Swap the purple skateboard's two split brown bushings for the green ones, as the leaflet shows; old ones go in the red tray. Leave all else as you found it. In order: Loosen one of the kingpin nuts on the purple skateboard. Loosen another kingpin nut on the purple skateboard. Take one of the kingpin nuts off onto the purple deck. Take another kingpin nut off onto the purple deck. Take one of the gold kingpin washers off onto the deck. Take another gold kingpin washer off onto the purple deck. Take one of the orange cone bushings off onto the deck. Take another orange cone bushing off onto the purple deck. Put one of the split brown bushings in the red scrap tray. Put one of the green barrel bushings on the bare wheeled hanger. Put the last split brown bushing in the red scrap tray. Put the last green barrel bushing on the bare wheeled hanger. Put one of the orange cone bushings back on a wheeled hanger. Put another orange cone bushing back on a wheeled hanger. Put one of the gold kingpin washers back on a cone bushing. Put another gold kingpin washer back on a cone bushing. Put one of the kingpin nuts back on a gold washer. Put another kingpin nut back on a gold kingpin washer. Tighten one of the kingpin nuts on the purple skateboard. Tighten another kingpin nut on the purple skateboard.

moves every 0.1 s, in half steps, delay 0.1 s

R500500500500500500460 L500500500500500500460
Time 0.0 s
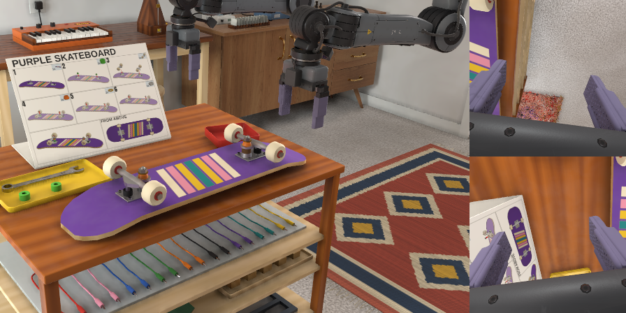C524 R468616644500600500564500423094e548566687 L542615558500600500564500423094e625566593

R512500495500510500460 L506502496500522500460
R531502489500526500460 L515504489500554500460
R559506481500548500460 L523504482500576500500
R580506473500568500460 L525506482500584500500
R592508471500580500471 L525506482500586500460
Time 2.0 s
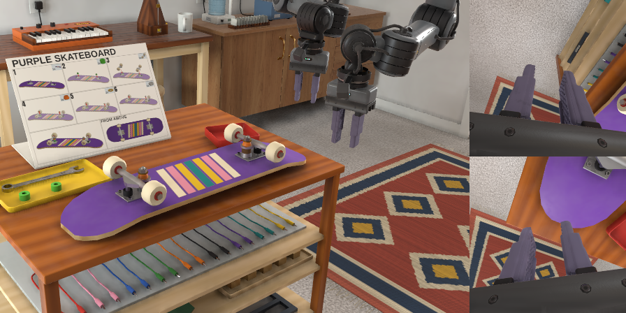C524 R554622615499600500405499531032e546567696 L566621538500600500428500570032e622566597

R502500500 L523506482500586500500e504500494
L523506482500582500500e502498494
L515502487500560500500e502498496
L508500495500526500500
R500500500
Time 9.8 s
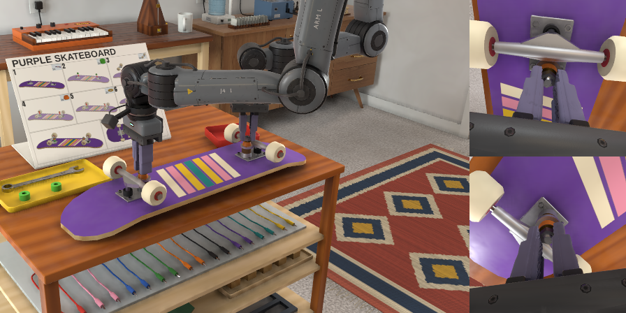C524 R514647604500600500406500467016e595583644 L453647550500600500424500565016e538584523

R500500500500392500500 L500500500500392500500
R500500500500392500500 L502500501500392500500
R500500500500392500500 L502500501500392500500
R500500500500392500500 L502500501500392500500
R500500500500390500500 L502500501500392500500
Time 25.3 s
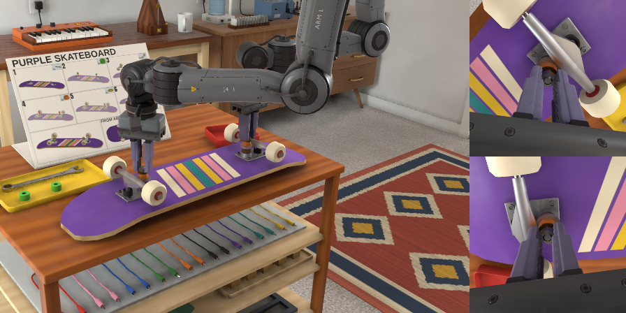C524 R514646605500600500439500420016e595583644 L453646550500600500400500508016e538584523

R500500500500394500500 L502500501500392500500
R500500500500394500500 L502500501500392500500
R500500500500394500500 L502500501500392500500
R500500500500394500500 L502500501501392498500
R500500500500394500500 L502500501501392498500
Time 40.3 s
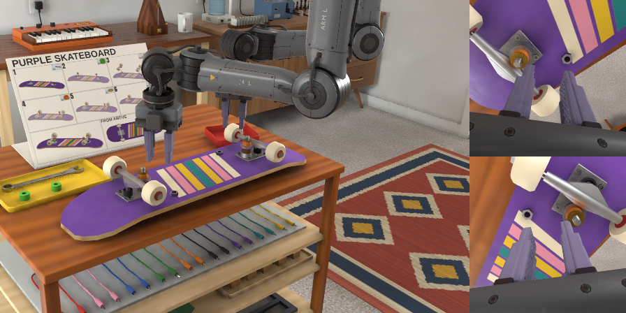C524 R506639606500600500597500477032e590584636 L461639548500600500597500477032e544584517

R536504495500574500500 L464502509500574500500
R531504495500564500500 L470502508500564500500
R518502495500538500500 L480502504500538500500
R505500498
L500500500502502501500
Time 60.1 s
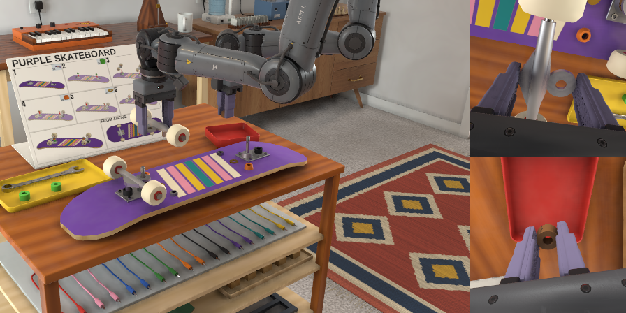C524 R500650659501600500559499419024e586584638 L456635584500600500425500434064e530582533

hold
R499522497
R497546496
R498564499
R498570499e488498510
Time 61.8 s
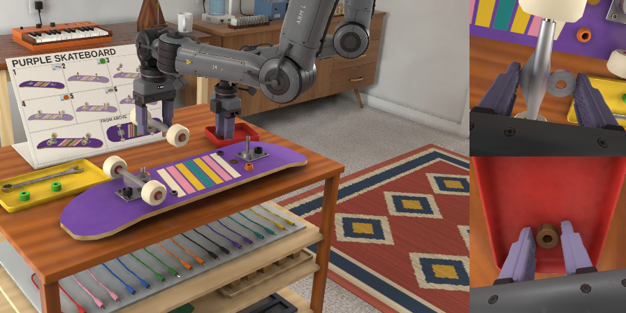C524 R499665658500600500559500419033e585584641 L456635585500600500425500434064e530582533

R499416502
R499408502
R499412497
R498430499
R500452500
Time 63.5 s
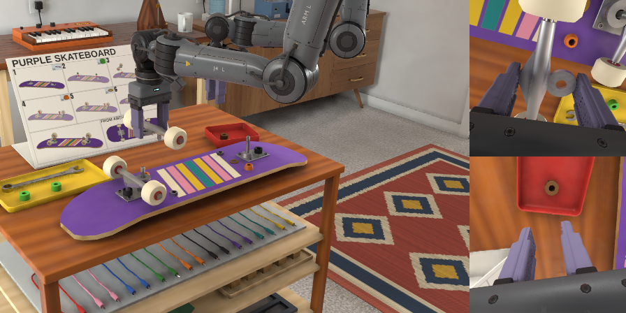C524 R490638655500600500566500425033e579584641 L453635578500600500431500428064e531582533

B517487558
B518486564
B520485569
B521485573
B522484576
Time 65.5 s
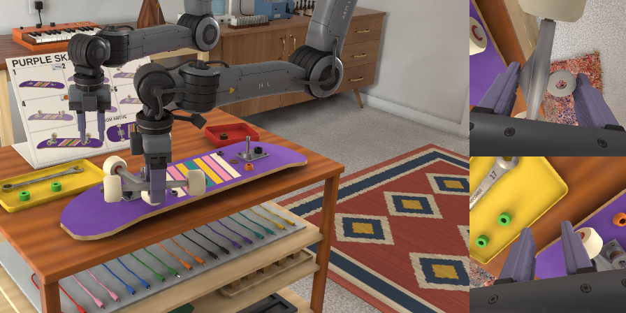C524 R419638570500600500598500519033e475584639 L467635499500600500527500404064e545582545

B504496516
B502498508
hold
hold
hold
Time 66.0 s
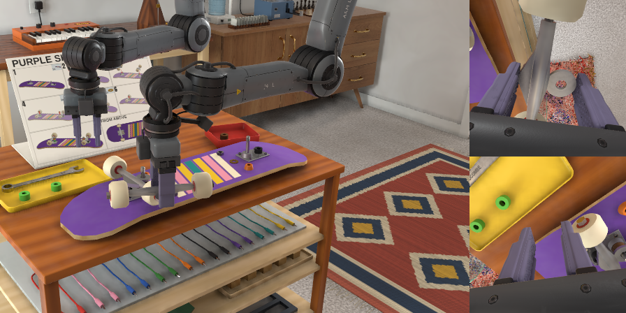C524 R418638566500600500597500523033e473584638 L470635497500600500531500405064e545582545

hold
R482500493500502500507
R461502486500506500500
R437504475500510500500
R422504470500512500500
R410504467498512500500
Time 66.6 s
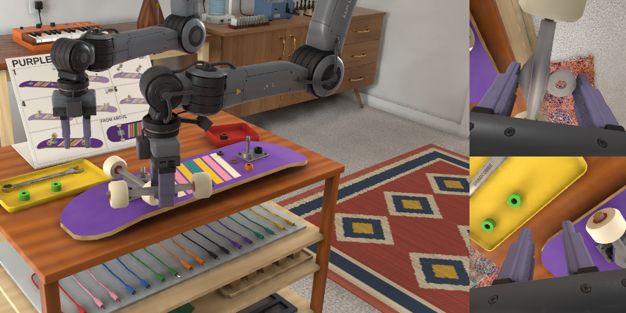C524 R410639563500600500598500519040e468584632 L470635497500600500531500405064e545582545

R408508465500512500500
R412518465500512500500
R418532469500512502500
R443556479
R470576490
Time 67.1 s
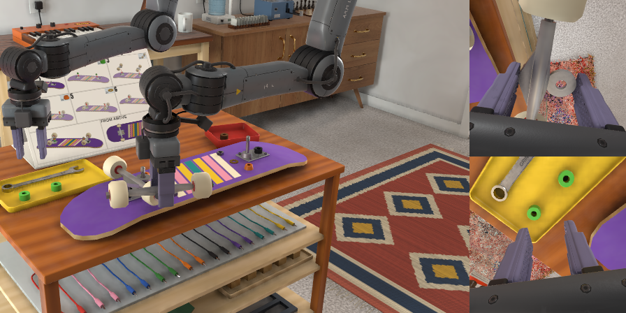C524 R385645553500600500600500507040e447578616 L469635497500600500531500405064e545582545

R492570498
R498550500
R500526500
hold
hold
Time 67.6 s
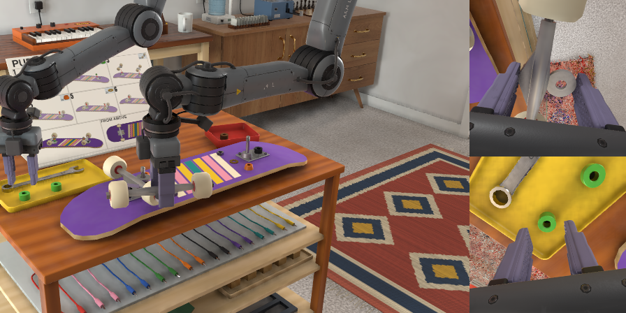C524 R382658552500600500600500507040e443576613 L470635497500600500531500405064e545582545

hold
R498512500
R498526500
R500534500
R500534500
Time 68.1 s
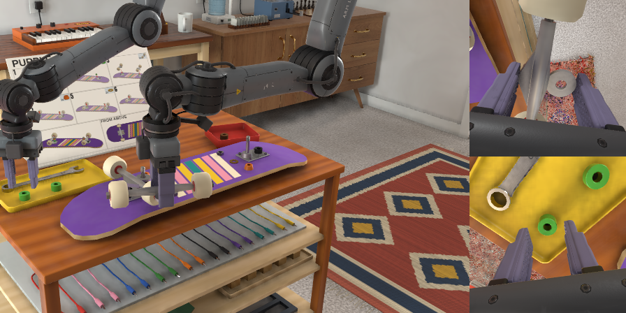C524 R382662552500600500600500507040e441575612 L470635497500600500531500405064e545582545

R500528500
R500520500
R500510500
hold
hold
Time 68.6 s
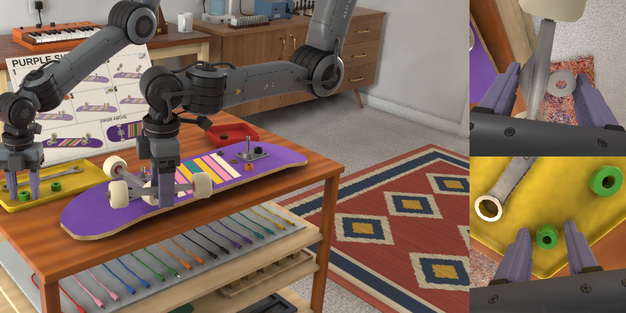C524 R382668553500600500600500507040e439574610 L470635497500600500531500405064e545582545

R500500500500500500460
hold
hold
R500500498
hold
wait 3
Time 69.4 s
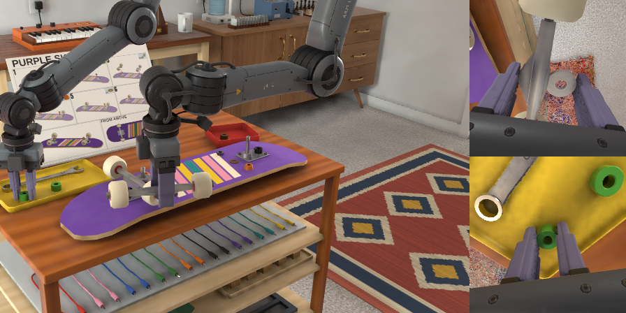C524 R382668552500600500600500507023e439573610 L470635497500600500531500405064e545582545

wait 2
R500482500
R500460500
R500436500
R500418500
R498408500
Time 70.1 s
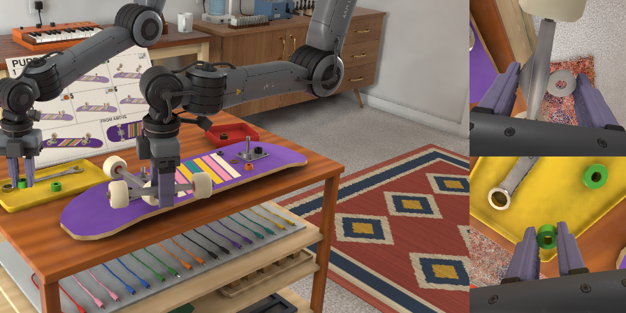C524 R382657552500600500600500507023e443576614 L470635497500600500531500405064e545582545

R498412500
R500430500
R500450500
R500474500
hold
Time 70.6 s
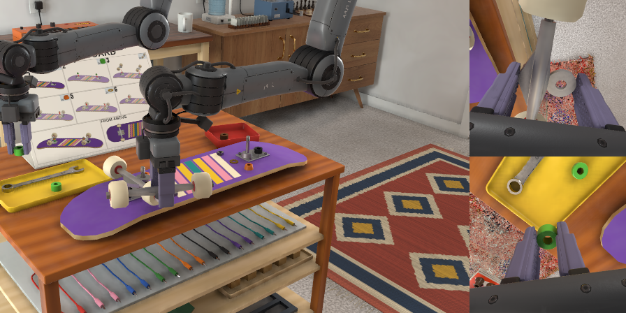C524 R382638553500600500600500507023e447578615 L470635497500600500531500405064e545582545

hold
hold
B499500499
B491499495
B478497489
B463496481
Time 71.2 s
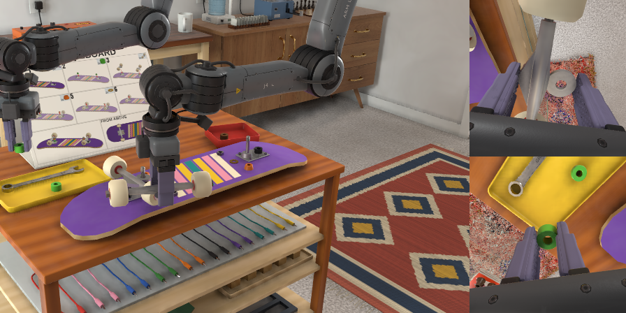C524 R383638557500600500600500505023e449578620 L470634500500600500530500405064e547582548

B451495475
B445494472
B446494473
B453495476
B463497481
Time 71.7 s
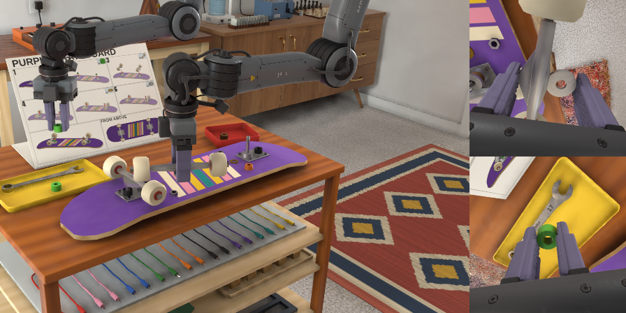C524 R398638595500600500600500496023e469578649 L478635529500600500520500402064e559582568

B478498488
hold
hold
hold
hold
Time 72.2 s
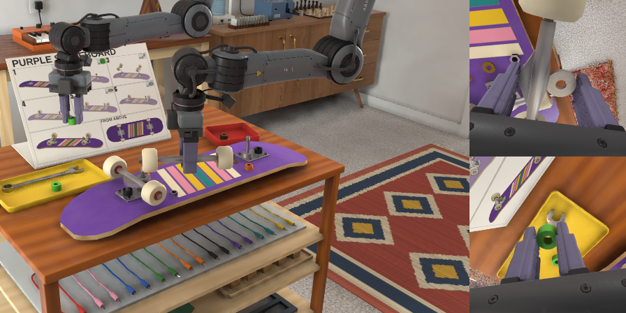C524 R400638601500600500600500493023e473578655 L479635534500600500518500402064e561582572

hold
hold
hold
hold
R520498500
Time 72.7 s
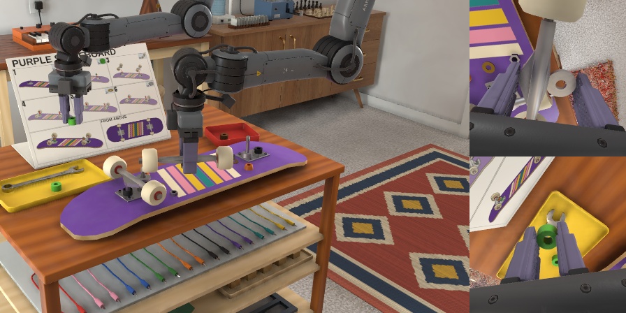C524 R401638601500600500600500493023e473578655 L480635534500600500518500402064e561582572

R544498500
R572500500
R591498503
R601496504
R604496502
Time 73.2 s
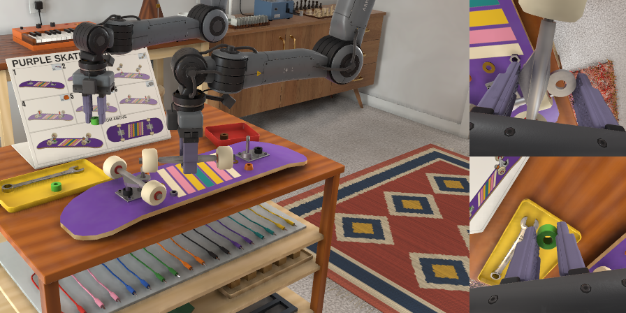C524 R418637602499600500600501493023e484582660 L480635534500600500518500402064e561582572

R604496502
R604496502
R605498504
R605498504
R604496502
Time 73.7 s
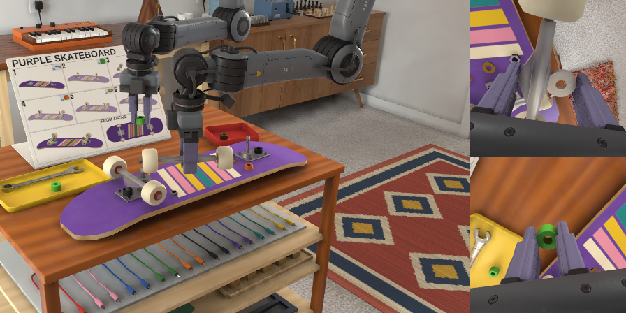C524 R450636603499600500600501493023e503584676 L480635534500600500518500402064e561582572

R602496502
R602496502
R604496502
R604496502
R604498502
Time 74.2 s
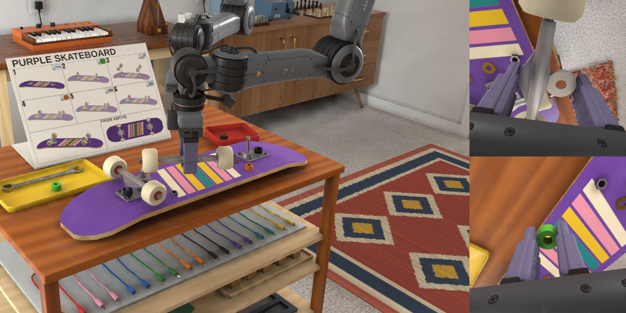C524 R479635603499600500600501493023e505582690 L480635534500600500518500402064e561582572

R604496502
R602496502
R600496502
R594496500
R574498500
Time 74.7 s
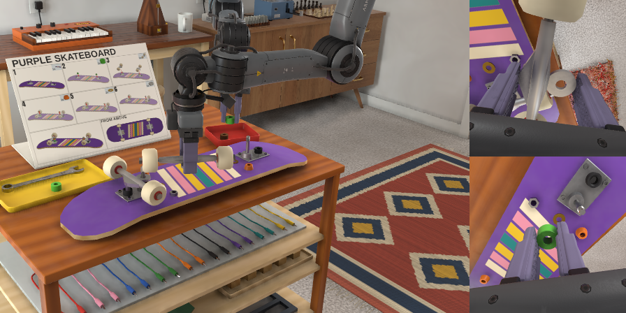C524 R505634604499600500600501493023e498581694 L480635534500600500518500402064e561582572

R552498500
R526500500
R508500499
hold
hold
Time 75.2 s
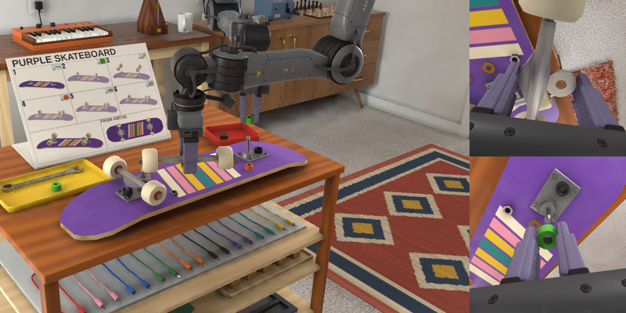C524 R515634604500600500600500493023e495581693 L480635534500600500518500402064e561582572

hold
hold
R498500496
hold
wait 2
R500520500
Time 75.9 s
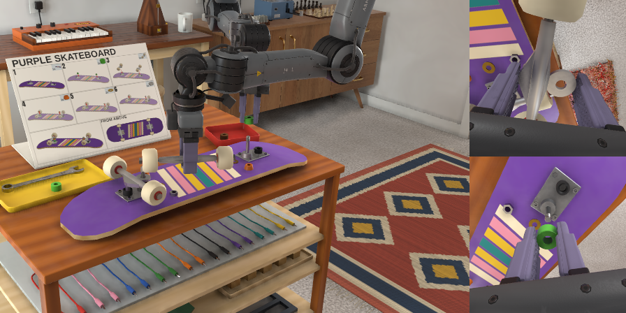C524 R515634604500600500600500493023e496582692 L480635534500600500518500402064e561582572

R500538500
R500542502
R500536502
R500530500
R500524500
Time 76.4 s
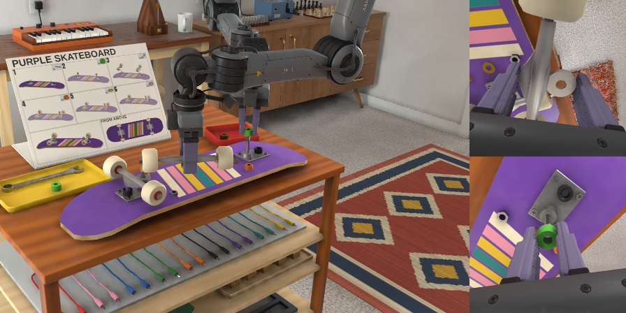C524 R515643604500600500600500493023e495582692 L480635534500600500518500402064e561582572

R500514500
hold
hold
R500512500
R500526500
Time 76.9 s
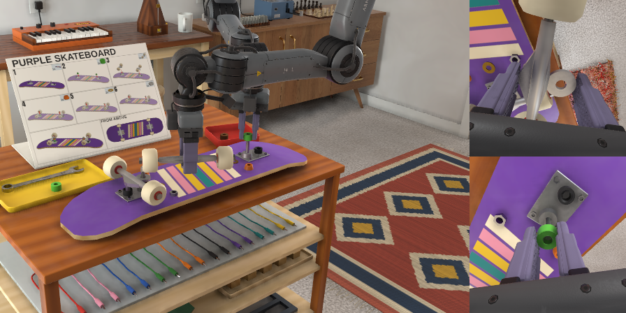C524 R515647604500600500600500493023e495582692 L480635534500600500518500402064e561582572

R500534498
R500534498
R500528500
R500520500498500500516
hold
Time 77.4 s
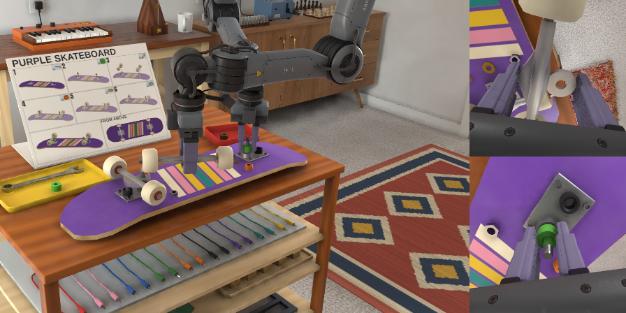C524 R515655604500600500600500493023e495582691 L480635534500600500518500402064e561582572

hold
R500502498
hold
hold
hold
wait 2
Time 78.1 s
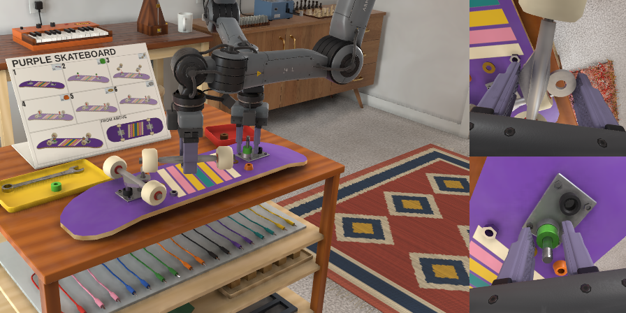C524 R515655604500600500600500493039e495582691 L480635534500600500518500402064e561582572

hold
R498478500
R498456500
R496434500
R486422497
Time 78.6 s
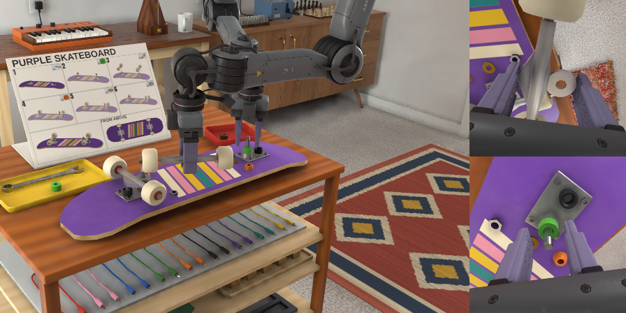C524 R515646604500600499600500493039e495582692 L480635534500600500518500402064e561582572

R453442488
R418474477
R401492472
R400498474
R400500474
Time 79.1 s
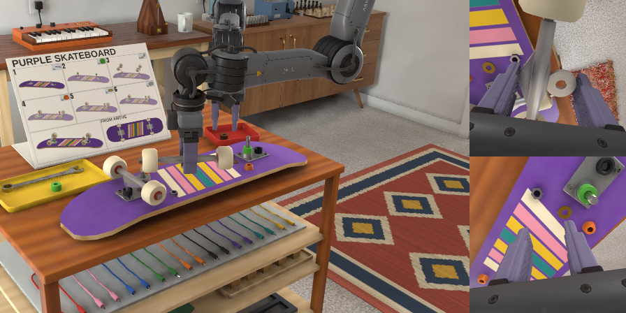C524 R494638598500600500600500494039e502582689 L480635534500600500518500402064e561582572

R399502472 L502498502
R399500472 L517496511502508500500
R399498472 L534496523502516500500
R404500476 L551498538500522500500
R408500475 L564498547500526500500
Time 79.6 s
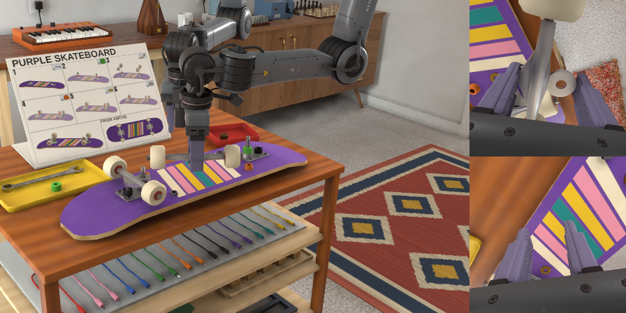C524 R466638591500600500600500494039e502584674 L487635539500600500508500400064e568583577

R426500480 L568498551500528500500
R449498486 L566498551500530500500
R473498492 L563498557500530498500
L555498564502528498500
L546498571502528500500
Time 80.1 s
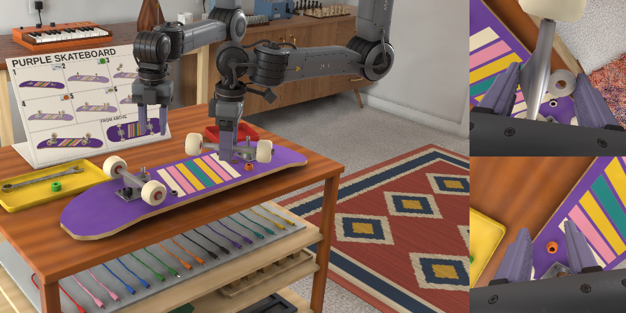C524 R454638588500600500600500494039e498584667 L504634555500600500480500402064e586583588

L538496575500530500500
L529496580500530500500
L521498581502530500500
L517498583502528500500
L515496583500528500500
